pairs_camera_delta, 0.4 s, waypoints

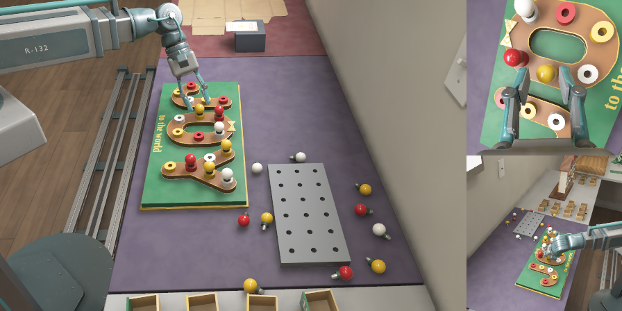R -97 -146 1051, 33 90 29, -92 37 -10, 39. Base. Camera 1457, 0 -73 -69

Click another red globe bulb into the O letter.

position x=+41 y=+63 z=-121 rotation rx=+26.7 ry=+2.9 rz=+5.7 | base forward=+0 left=+0 turn_left=+0.0
